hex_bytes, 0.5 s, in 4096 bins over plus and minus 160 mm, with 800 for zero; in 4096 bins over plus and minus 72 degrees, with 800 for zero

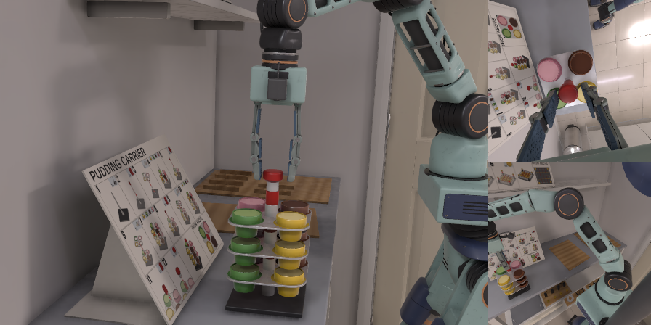R 63 216 1005, 0 100 0, 99 0 -12, 48. Base. Camera 474, 1 20 98, 100 -3 0

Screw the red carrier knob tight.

7FF7FA8018057FB1E3A7C800800800
